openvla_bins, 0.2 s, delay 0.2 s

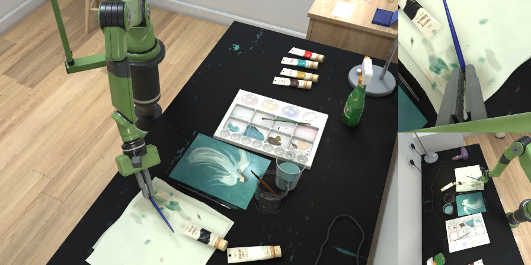R -138 182 1201, 26 94 21, -88 32 -35, 6. Camera 1052, 0 -68 -73

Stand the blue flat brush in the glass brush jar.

136 123 120 119 105 113 0
